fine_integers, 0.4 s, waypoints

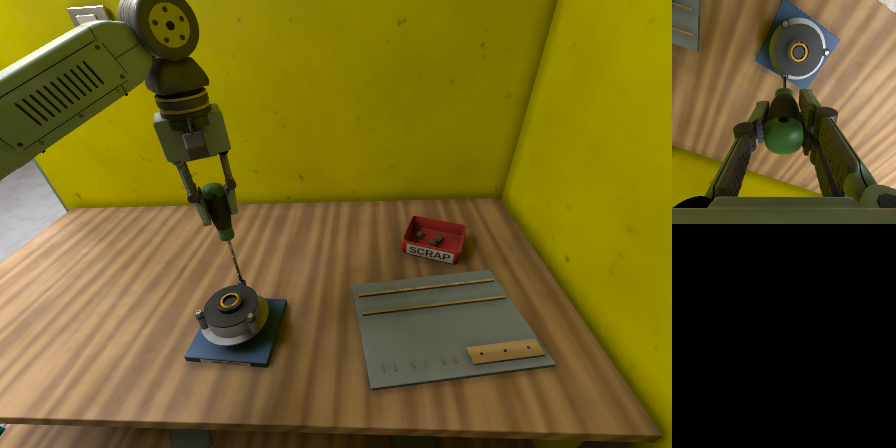R 699 170 246, 0 0 -100, -68 73 0, 31. Base. Camera 359 -165 511, 75 30 -58, 33 -94 -6
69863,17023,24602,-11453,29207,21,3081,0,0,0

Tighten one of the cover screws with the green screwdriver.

69898,16915,24947,-7010,30601,-66,2159,3,29,1
